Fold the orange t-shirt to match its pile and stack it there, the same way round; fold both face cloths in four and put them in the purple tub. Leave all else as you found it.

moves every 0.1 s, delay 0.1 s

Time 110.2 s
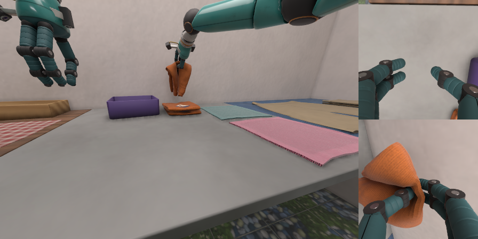C517 R499477426477546586488411544000t500489644i512505647m488506645e563461321 L434499323500600499477501597039t500529646i512472646m488472646e386450267 E486517

hold
hold
hold
hold
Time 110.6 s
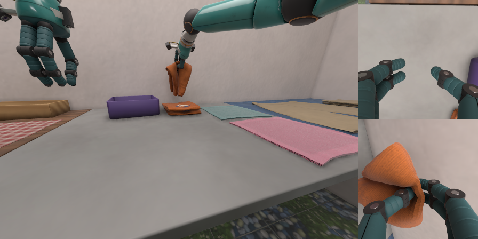C517 R499477426477546586488411544000t500489644i512505647m488506645e563461321 L434499323500600499477501597039t500529646i512472646m488472646e386450267 E486517

hold
hold
hold
hold
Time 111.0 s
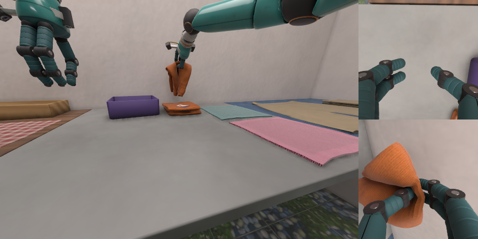C517 R499477426477546586488411544000t500489644i512505647m488506645e563461321 L434499323500600499477501597039t500529646i512472646m488472646e386450267 E486517

hold
hold
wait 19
R501500500
R503500500 B500499502
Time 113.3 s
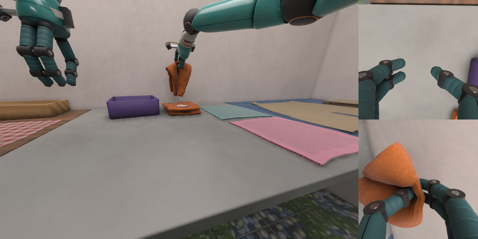C517 R499477426477546586488411544000t500489644i512505647m488506645e563461321 L434499323500600499477501597039t500529646i512472646m488472646e386450267 E486517

R505500499 B501499504
R507500499500501501500 B501498505
R508500499500502501500 B501497507
R511500498500502500500 B501496509
